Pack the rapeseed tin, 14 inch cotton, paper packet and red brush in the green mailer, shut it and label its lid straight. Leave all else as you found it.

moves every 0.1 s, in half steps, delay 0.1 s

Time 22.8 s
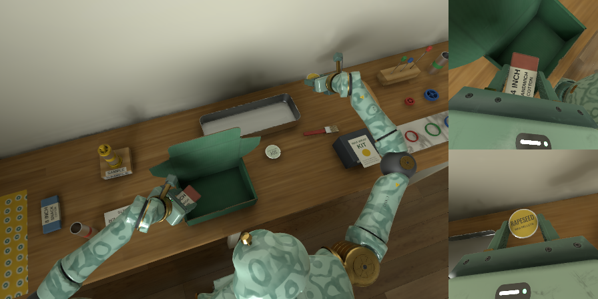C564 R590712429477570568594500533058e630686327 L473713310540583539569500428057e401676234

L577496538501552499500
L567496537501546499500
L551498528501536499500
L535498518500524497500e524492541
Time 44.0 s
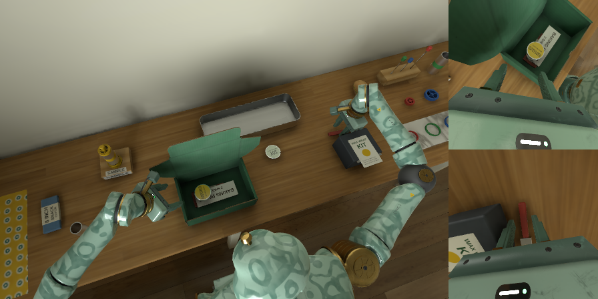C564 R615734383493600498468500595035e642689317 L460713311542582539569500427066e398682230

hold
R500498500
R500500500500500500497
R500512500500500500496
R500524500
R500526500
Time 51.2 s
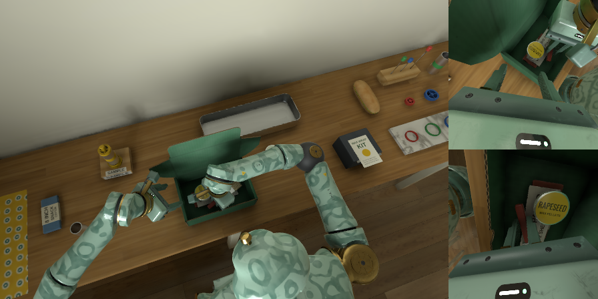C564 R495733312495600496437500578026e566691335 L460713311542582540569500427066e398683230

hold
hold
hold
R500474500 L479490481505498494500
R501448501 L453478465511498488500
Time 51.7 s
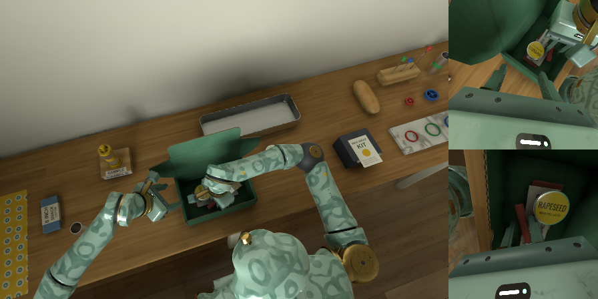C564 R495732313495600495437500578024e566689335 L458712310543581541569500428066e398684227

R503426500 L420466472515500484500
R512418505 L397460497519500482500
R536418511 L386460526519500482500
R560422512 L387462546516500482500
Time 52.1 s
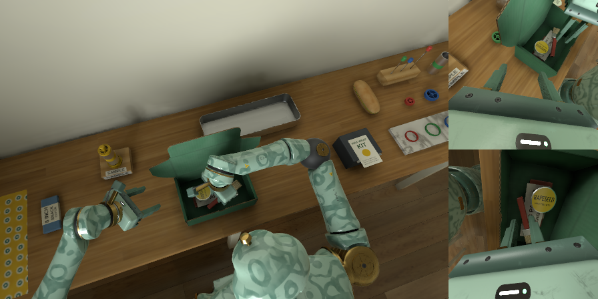C564 R497718313495600495437500578024e567681334 L441706308551571549569500428066e397691216

R575432509 L395466564515500484500e500488533
R581444506e568474503 L404472575514500488500e499478551
R568458503 L425480567511498491500e504478555
R550472502 L448486550507498495500
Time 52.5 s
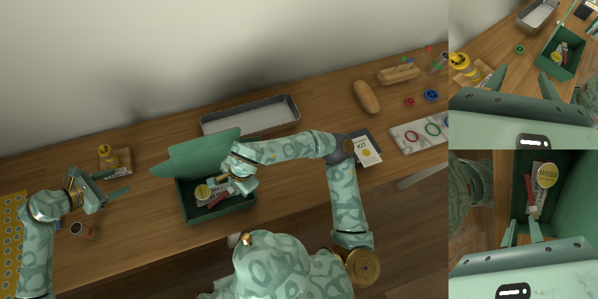C564 R514703315494600496437500578024e583672334 L418699322559559556569500428066e397688223

R527484500 L474490528504498498500
hold
hold
L500500500
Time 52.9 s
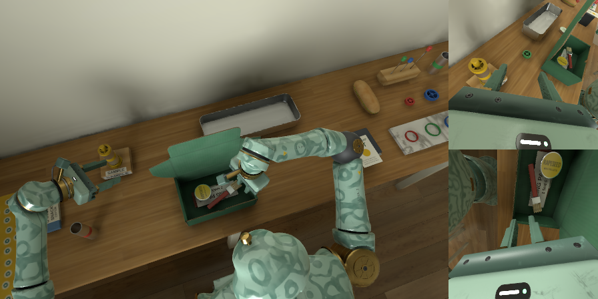C564 R517701315494600495437500578024e586671334 L414698326559557557570501428066e397687226

hold
hold
B496499498
B484496492
B468492484
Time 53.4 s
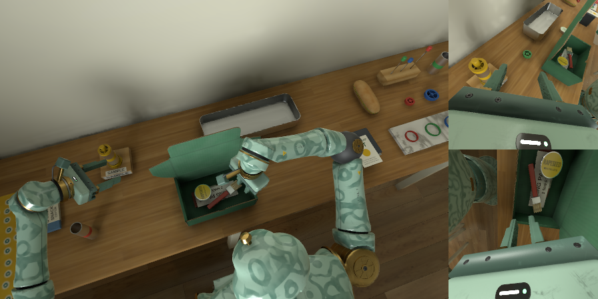C564 R517702315495600495437500578024e586671333 L415699326559557557570500428066e397687226

L507492493500500500500 B456488478
B452486477
B457488478
R499502502500502500500 B469492483
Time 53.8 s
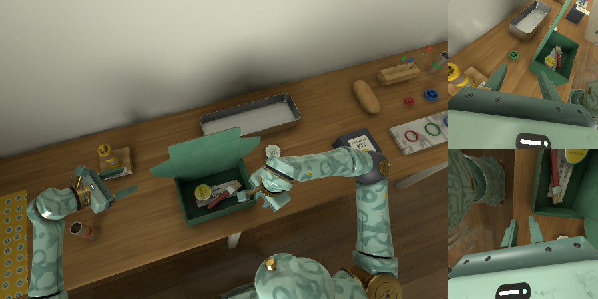C564 R533701301494600496442500581024e603671316 L431698318562557554565500424066e408687221

B485497491
hold
hold
L500500500
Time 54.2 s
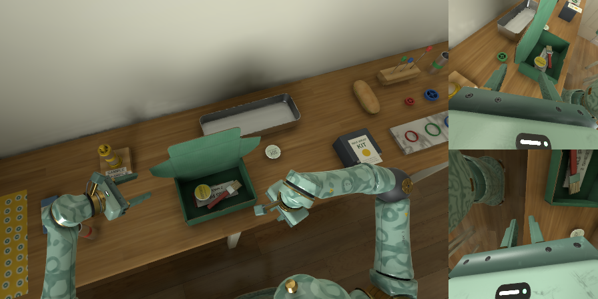C564 R540702295494600496445500583024e610671307 L439699315564557552563500422066e413687218

hold
hold
hold
R496474512496502505503 L498474509500500500468
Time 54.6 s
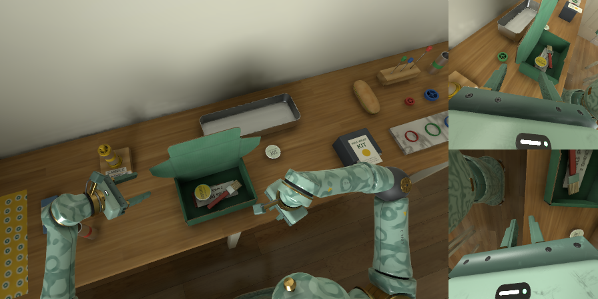C564 R540702295494600496445500583024e610671307 L439698315564557552563500422066e413687218

R489444524494504511508 L497450520500500500460
R484418538491506516500 L492450547500500500460
R480404550488506519500 L487468570500500500489
R472412567485508526500 L487500566
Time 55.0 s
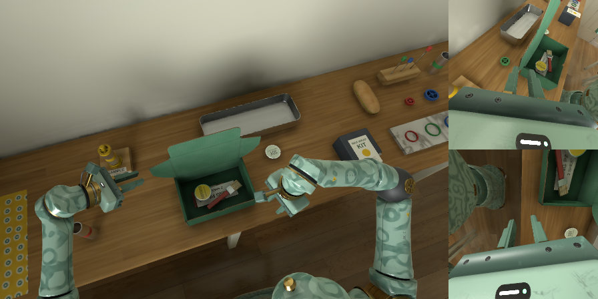C564 R538691300487599492447500585032e610667306 L438691320564557551563500422020e415683225

R465428582482512534500 L490522546
R458456594480514540500 L493520522
R456482600479514544503
R457496606479514547500
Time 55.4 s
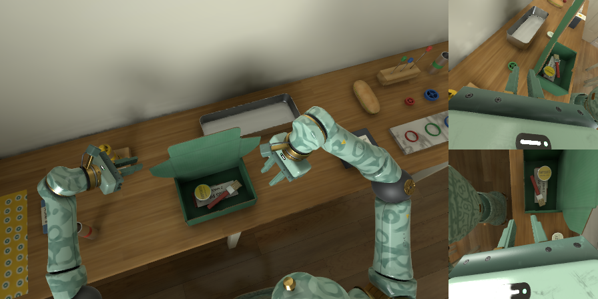C564 R530676319460589479454500589033e606668306 L435693330564558551563499422018e419682235

R456502607480516545500
R456516600483516542500
R462530589485514539500
R473532572489510532500
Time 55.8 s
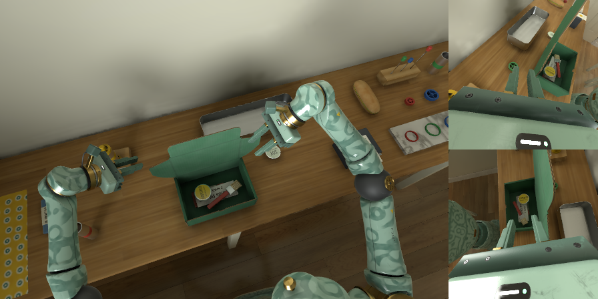C564 R521677340433569473463500593035e599678309 L435693330564558551563500422018e418682235

R481526551493508522500
R489514524
R495504506499502504500 L501498498
R500498500
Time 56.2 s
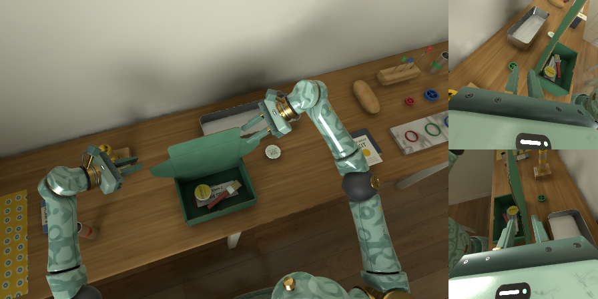C564 R518682349423558473467500595035e596682310 L435693331564558551563500422018e418682235

hold
R498500499500500500491 L503500500
R483502489 L512504507
R469504481500500500492 L525510514
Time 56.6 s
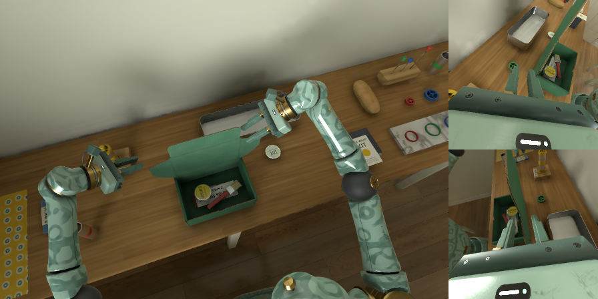C564 R517682349423557473468500595026e595682310 L436693331564558551563500422018e419682235

R463504479 L531516519
R466506482 L532516517
R474506488 L531512516
R483506492 L526512515
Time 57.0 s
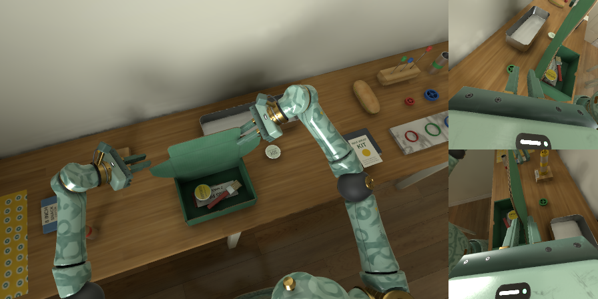C564 R510683346423557473467501595019e593684310 L441696334564558551563500422018e419683237

L516506509
R500500497502500501482
hold
R501500498500500500500
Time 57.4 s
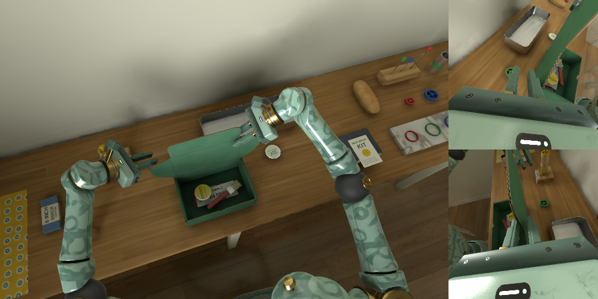C564 R508684345422557473467500595003e592685310 L445698337564558551563500422018e420684239

hold
L502500494500500500517
L508500473500506500500
L517500455500512500526e487498467
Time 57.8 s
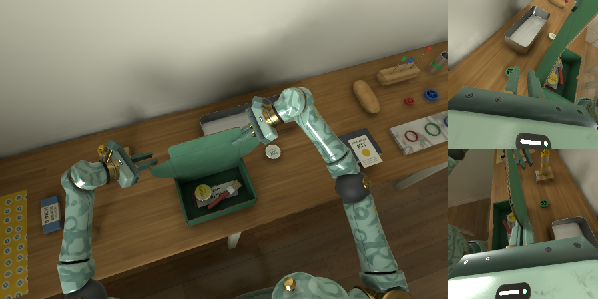C564 R508684345422557473468500595003e592685310 L445698336564558551563500422030e419684238

L532498454500520500500
L548498466500526500500
L559498482500528500500
L566498495500528500500
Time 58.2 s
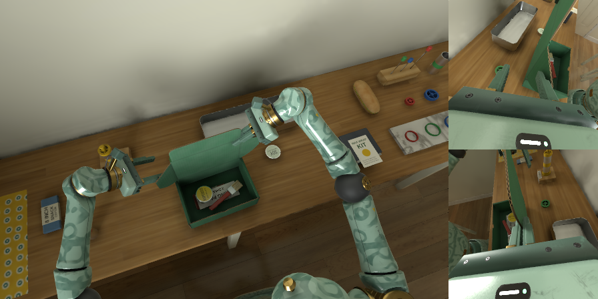C564 R508684344423557471465500594003e592684310 L451698328570557543552500415056e418683234

L565498507500526500500
L562500514500522500491
L552502517500514500500
L541504519500508500460
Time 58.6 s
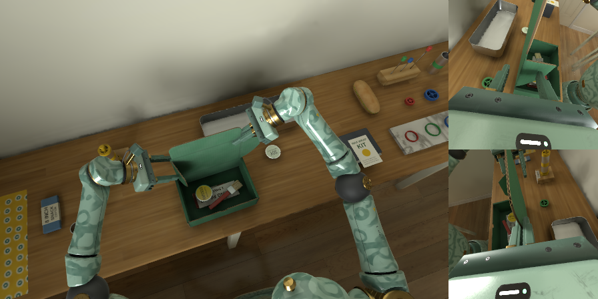C564 R508684345423557473467500595003e592684310 L465698329577558528534500406047e423682244

L521502519501502498460
L507502518501500498482
L503500512500500500500
R494500495500500500516
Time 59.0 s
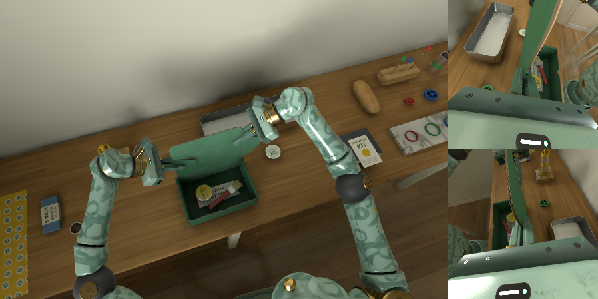C564 R509684346422557474468500595003e593684310 L468699332578557526532500405007e425682248

hold
hold
R501498498
R507494500
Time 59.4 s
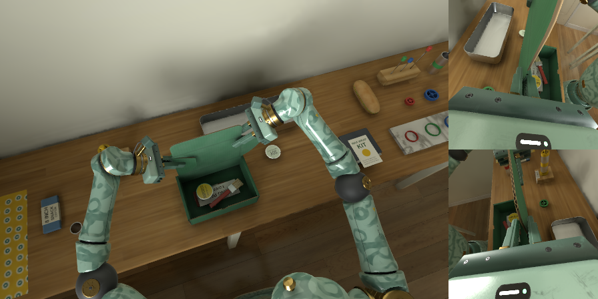C564 R508684345423557473468500595019e592685310 L468699333578557526532500405006e425682248

R526480509
R545466517500502500500
R552468527500512500500
R548480539500522500500
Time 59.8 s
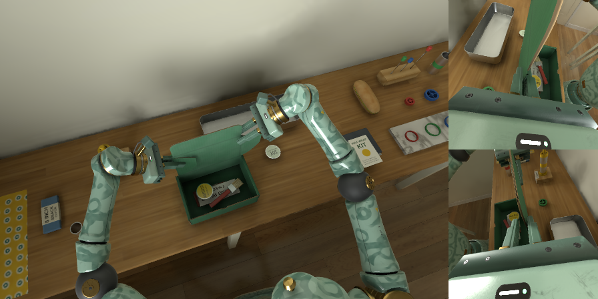C564 R514680348422557474469500595019e596681310 L468699333578557526532500405006e425682248

R536494545500530500500e541518506
R528506546500536500500e540530510
R520524543500534500500
R518540536502528501500
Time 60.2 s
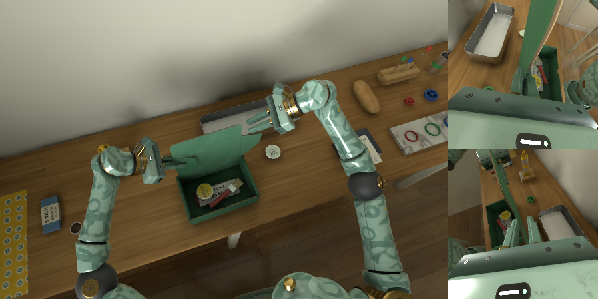C564 R522680357419558493492500600019e604686312 L468699333578557526532500405006e425682248

R511560518502516501500
R506572499500506500517
R509556474500496500500
R514528453500488500536
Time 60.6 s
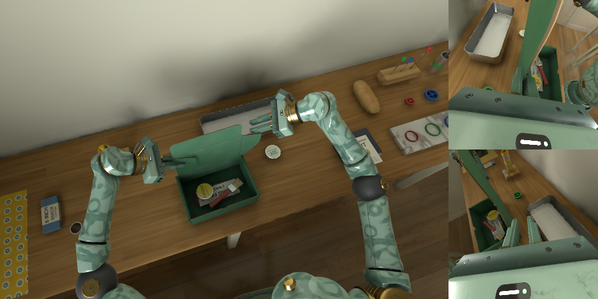C564 R523691361418557502502500600020e610695313 L468699333578557526532500405006e425682248

R497526448498478499500
R475522443500470497500
R456520446502468497500
R451502452503470500500
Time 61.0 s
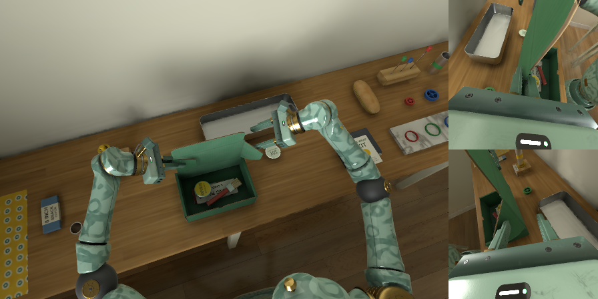C564 R524694351418557491490501599056e614699313 L468699333578557526530502405007e425683248

R446500462501474498500
R445500473501478498491
R449502481500484500500
R458502488500492500460
